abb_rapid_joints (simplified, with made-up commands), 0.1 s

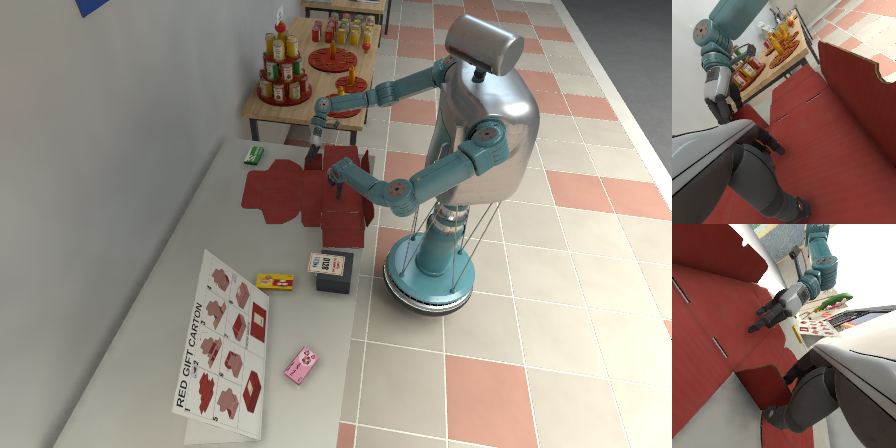R joints 58 20 -42 51 91 -61 -95, 624 -128 834, 35 21 -92, -2 98 21, 16, tips 15 25 124, 16 68 126, 6 43 74. L joints 69 23 -86 77 77 -42 -20, 515 17 797, 1 0 -100, -34 94 0, 47, tips 13 -5 125, 15 -92 126, 7 -43 73. Torso joints 300. Base. Camera 555 1197 1912, -3 -66 -75, -100 0 4
T_ROB_R: MoveAbsJ [57.6,20.4,-41.9,51.4,91.0,-61.2,-94.8], v10, fine, tool0;
T_ROB_R: g_MoveTo 15.9;
T_ROB_R: Set_thumb [15.3,24.7,124.4];
T_ROB_R: Set_index [15.5,67.8,125.8];
T_ROB_R: Set_middle [6.3,43.3,73.9];
T_ROB_L: MoveAbsJ [69.0,22.5,-85.7,77.2,77.4,-42.2,-20.1], v10, fine, tool0;
T_ROB_L: g_MoveTo 47.0;
T_ROB_L: Set_thumb [12.9,-5.5,124.6];
T_ROB_L: Set_index [14.8,-91.6,125.7];
T_ROB_L: Set_middle [6.5,-43.3,73.3];
Set_torso [299.5];
Set_base [0.0,0.0,0.0];

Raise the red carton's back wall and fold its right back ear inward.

T_ROB_R: MoveAbsJ [58.2,20.3,-43.5,52.8,88.5,-60.2,-91.8], v80, fine, tool0;
T_ROB_R: g_MoveTo 12.2;
T_ROB_R: Set_thumb [15.4,28.0,124.0];
T_ROB_R: Set_index [15.5,65.8,125.8];
T_ROB_R: Set_middle [5.6,43.4,74.1];
T_ROB_L: MoveAbsJ [66.9,22.7,-86.0,75.7,78.0,-40.5,-22.4], v150, fine, tool0;
T_ROB_L: g_MoveTo 51.8;
T_ROB_L: Set_thumb [15.2,-1.8,124.7];
T_ROB_L: Set_index [15.0,-92.9,125.7];
T_ROB_L: Set_middle [6.5,-43.3,73.4];
Set_torso [298.6];
